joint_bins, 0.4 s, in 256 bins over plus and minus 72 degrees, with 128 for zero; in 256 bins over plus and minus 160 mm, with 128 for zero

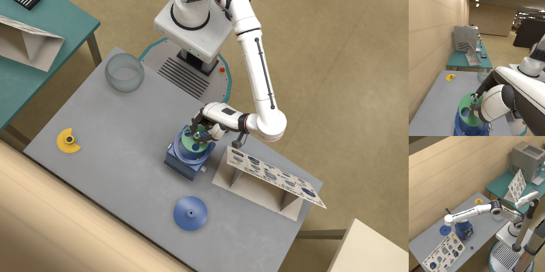R joints -52 37 74 -78 125 130, 539 330 1110, 43 -17 -88, -34 -94 2, 5, tips 20 49 176, 22 86 178, 9 64 89, -14 61 80, -31 59 72. Torso joints 591. Base. Camera 903 395 2263, -31 -4 -95, -53 84 14

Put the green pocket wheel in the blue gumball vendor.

128 138 135 140 107 148 0 129 127 128 128 127 128 128 128 128 128 128 128 128 128 128 128 128 128 128
